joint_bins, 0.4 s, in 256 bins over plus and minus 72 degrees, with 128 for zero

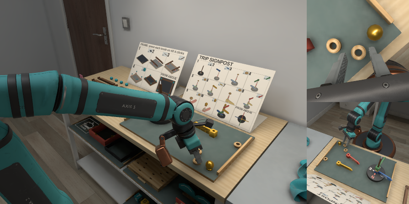R joints 5 -18 132 -7 47 -161, 513 -61 50, 33 -12 -94, -34 -94 0, 43. Camera 39 -519 624, 47 75 -47, 83 -55 -3

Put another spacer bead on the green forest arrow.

128 129 130 128 125 128 99
